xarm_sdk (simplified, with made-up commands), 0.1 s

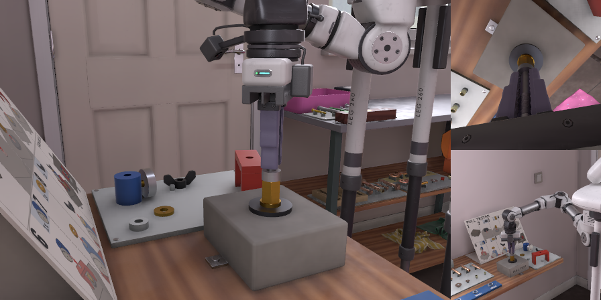R 657 221 121, 0 0 -100, -72 -69 0, 11. Camera 934 616 256, -46 -85 -25, -88 47 0
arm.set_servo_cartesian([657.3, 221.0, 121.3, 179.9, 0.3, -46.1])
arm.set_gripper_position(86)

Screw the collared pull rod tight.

arm.set_servo_cartesian([657.5, 220.6, 120.3, 179.7, 0.3, -47.0])
arm.set_gripper_position(53)
